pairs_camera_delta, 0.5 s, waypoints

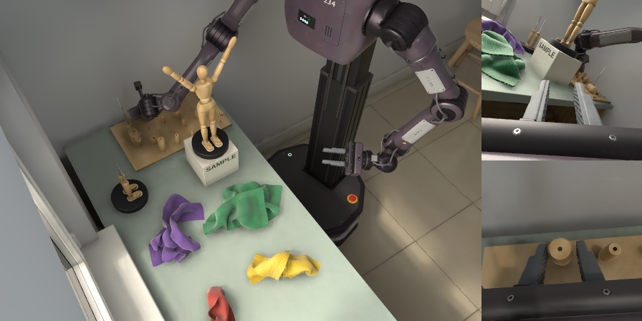R -384 -188 1868, -35 -2 94, 84 -45 30, 35. L 295 -15 1680, -99 -10 -5, 9 -98 17, 30. Base. Camera 2207, -2 -58 -82

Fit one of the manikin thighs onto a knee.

R: position x=-1 y=-10 z=-13 rotation rx=+0.0 ry=-0.1 rz=+0.0 grip=-21 | L: position x=+0 y=+0 z=+0 | base forward=+0 left=+0 turn_left=+0.0
